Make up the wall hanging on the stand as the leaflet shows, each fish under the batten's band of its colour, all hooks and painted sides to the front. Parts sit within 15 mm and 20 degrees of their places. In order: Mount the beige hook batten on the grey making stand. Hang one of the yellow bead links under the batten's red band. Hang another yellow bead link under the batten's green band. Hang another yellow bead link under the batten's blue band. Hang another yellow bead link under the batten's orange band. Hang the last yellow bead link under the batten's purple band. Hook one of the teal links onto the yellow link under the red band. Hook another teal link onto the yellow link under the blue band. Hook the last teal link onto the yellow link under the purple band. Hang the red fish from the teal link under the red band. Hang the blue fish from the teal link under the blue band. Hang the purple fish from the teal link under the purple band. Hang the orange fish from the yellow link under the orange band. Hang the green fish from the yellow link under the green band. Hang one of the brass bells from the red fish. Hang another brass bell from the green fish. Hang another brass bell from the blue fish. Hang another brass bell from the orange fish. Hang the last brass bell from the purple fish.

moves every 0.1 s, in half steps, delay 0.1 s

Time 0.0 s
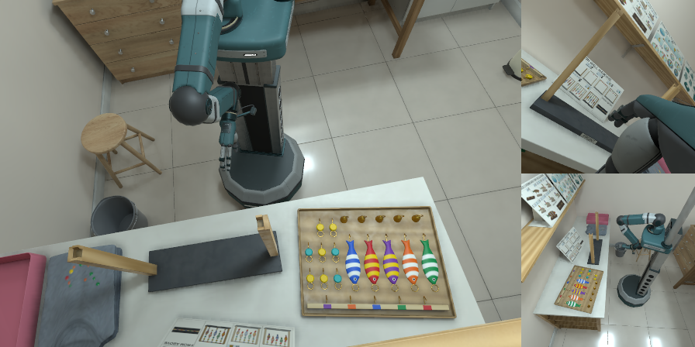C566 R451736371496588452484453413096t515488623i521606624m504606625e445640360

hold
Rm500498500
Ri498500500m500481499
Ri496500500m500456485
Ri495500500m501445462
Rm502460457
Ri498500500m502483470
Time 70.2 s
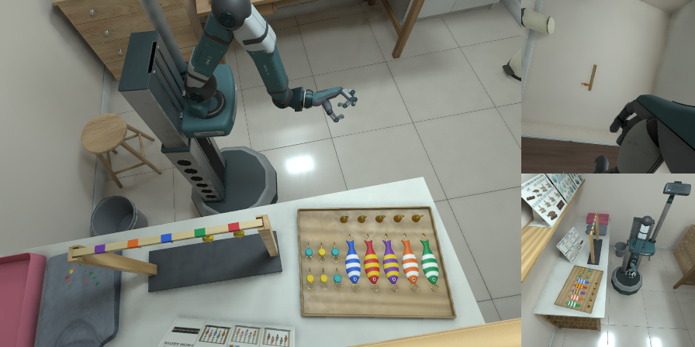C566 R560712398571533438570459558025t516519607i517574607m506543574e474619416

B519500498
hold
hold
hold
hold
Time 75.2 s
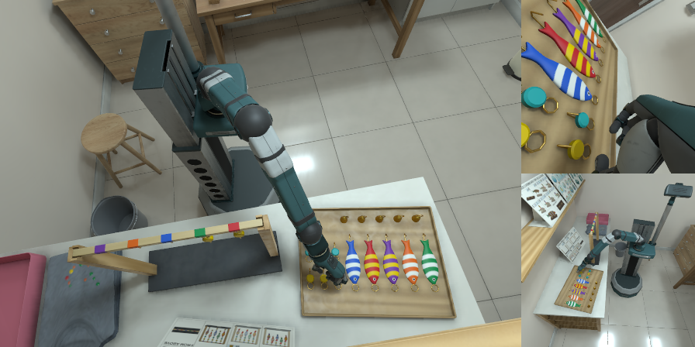C566 R532764268480592467586500448022t516521606i517572607m506543575e481657355

R496554490
R498554494
R500544498
R500534500500502498500
R500524500
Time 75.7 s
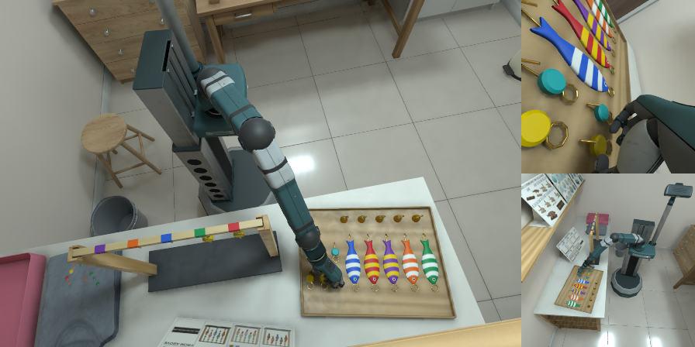C566 R531777266479592467585500447022t516521606i517572607m506543575e483666352

R500518500
hold
R500504502
hold
Ri500501501
hold
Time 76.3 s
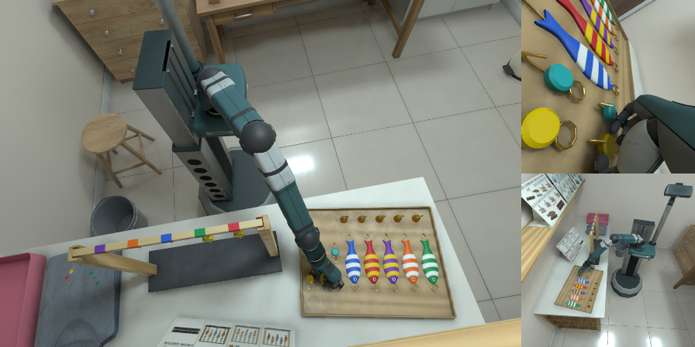C566 R531779266480592467585499447022t516521606i517572607m506543575e483669351

hold
Rt501505500i501496501
hold
Ri501495500
Rt500502500i500495500
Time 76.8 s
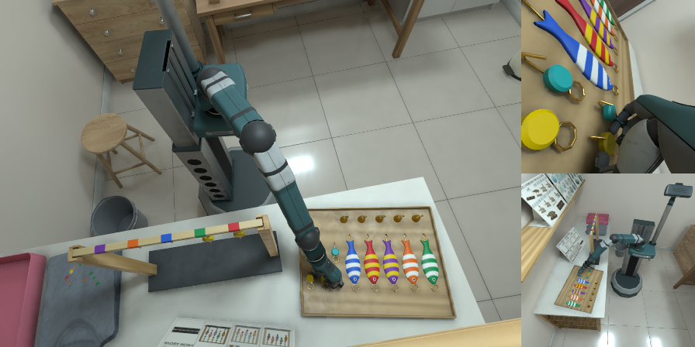C566 R532779266480592467585499447017t517525606i517570607m506543575e483669351

Ri500495500
Rt499497500
Rt500499500i500499500m500500499
Rt500502499i500498499m500500497
Rt501506498i501495498
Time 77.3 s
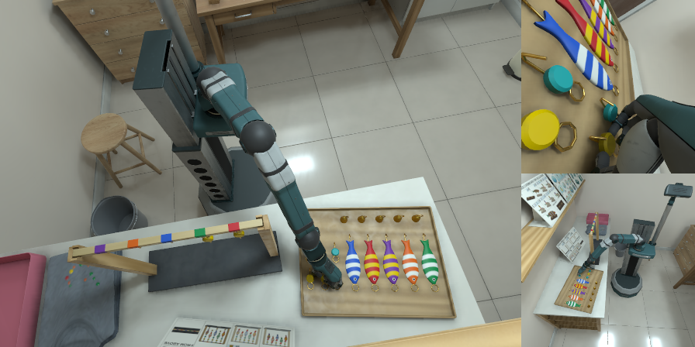C566 R532779266480592467585499447015t517524606i517566607m506543574e483669351

Rm500500497
Rt501505499i501495499m500500497
Rm500500497
Rt500504499m500500497
Ri501494499m500500497
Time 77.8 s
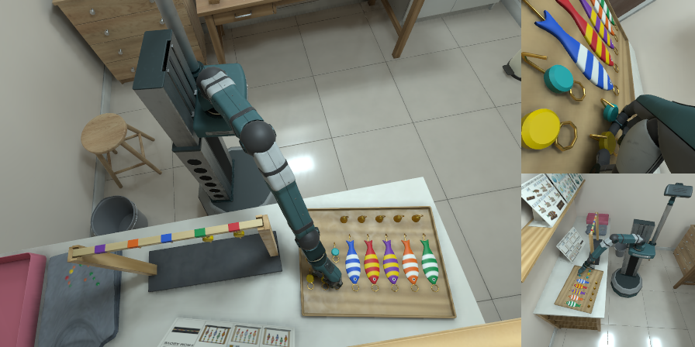C566 R531779266480592467585499447012t517527606i518565607m506543570e483669351

hold
R500498500i501495499m500500497
R500488500m500500497
R498472500t500502499
R498452500t499500500i500497499m500501499
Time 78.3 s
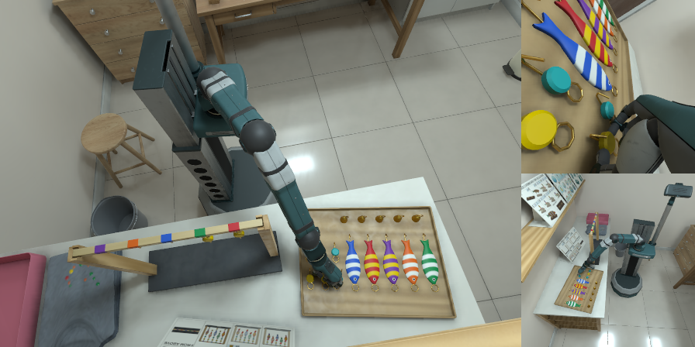C566 R532778266480592467585500447012t517528606i518566608m506544565e483668351

R496430504496498500500i500498499m500501501
R492414510492496500500i500497499m500500502
R486402518488496498500m500500503
R480398524486496496500t500501499
R476398528482496496500
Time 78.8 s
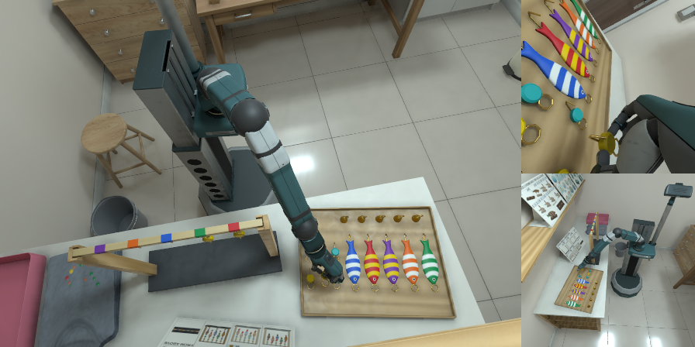C566 R529757269482590460586495449013t517527607i517566608m506544567e480653357

R471402532480494496500t500502499m500500499
R471404534478494496500i501496498
R469404533476494496500t500503499i501495498m500500498
R469404533476494496500m500501498
R467404533476496498500m500501498
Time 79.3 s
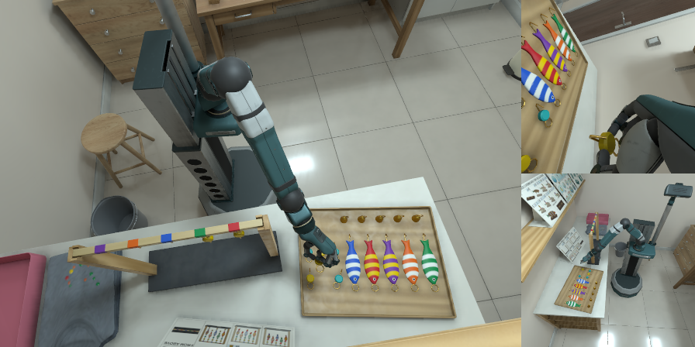C566 R523730277488580442588482456013t517527607i518565607m506544565e471631371

R469404533476496496500m500500498
R469406533476496496500
R469406533476496498500
R469404533474496498500
R469406533474498498500
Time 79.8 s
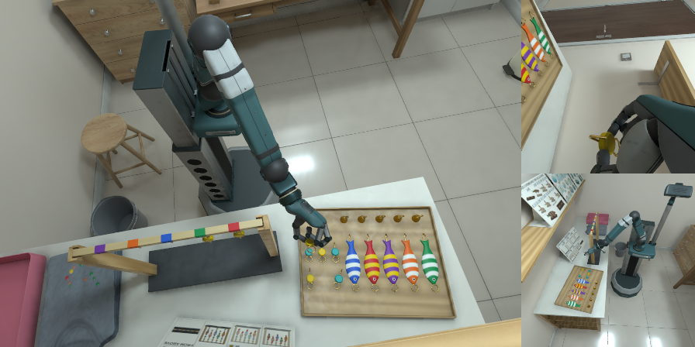C566 R516704286492565425589470465013t517527607i518565608m506545563e461617388

R469406533476498498500
R469406533476498498500
R469406533474500498500
R471408534474500498500
R471408534474500498500
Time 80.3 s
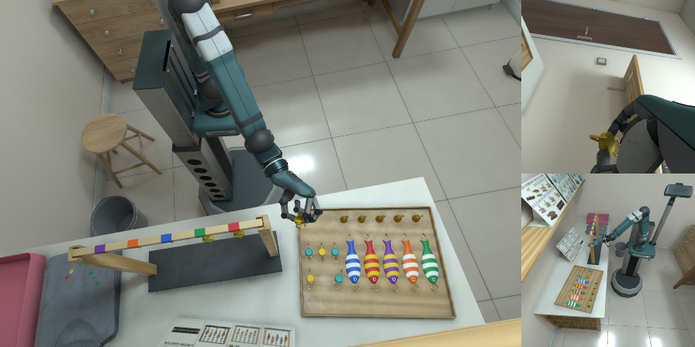C566 R509680295495548412589462474013t517527607i518565608m506545563e449609407

R473414532476500498500
R478426526480500498500
R482440520484500498500t500502499i500496499
R486454516488500498500t500500499i500498499m500500501
R490470510492500498500m500500503
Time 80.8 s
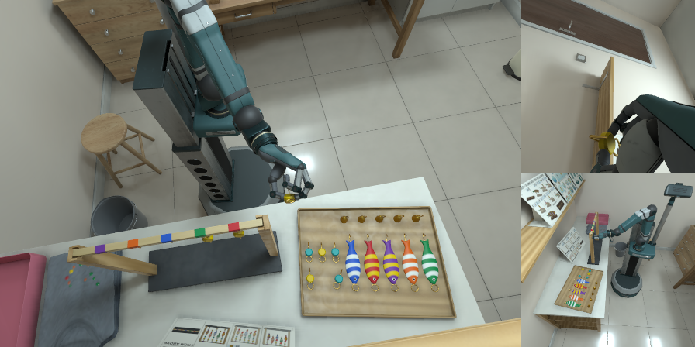C566 R503659302496530405588456482013t517527607i518565608m506545563e440607423

R496486504496500500500
Rm500500503
hold
hold
B497500500
